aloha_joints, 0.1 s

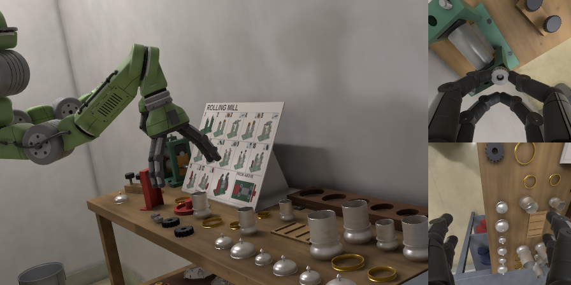R joints 45 -25 94 55 120 147 75, 381 -499 183, 14 -15 -98, 99 1 14, 126, tips 18 -74 147, 18 74 147, -18 74 147, -18 -74 147. L joints -1 25 55 36 55 -148 24, 631 207 172, 6 8 -99, -81 58 0, 16, tips 18 16 145, 18 -16 146, -18 -3 146, -18 6 146. Torso joints 700. Base. Camera -134 -1593 430, 47 87 -16, 85 -50 -17
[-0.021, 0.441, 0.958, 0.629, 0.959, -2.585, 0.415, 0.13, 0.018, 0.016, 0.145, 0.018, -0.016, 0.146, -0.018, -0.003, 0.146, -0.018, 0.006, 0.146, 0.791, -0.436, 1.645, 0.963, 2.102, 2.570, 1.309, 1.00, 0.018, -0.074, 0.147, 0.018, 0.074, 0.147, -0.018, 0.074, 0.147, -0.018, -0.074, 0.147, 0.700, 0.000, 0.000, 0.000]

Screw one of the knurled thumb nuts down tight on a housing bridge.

[-0.015, 0.451, 0.882, 0.736, 1.015, -2.607, -0.038, 0.01, 0.018, -0.016, 0.127, 0.018, 0.030, 0.114, -0.018, 0.041, 0.107, -0.018, -0.037, 0.109, 0.792, -0.438, 1.645, 0.965, 2.103, 2.570, 1.309, 1.00, 0.018, -0.074, 0.147, 0.018, 0.074, 0.147, -0.018, 0.074, 0.147, -0.018, -0.074, 0.147, 0.700, 0.000, 0.000, 0.000]
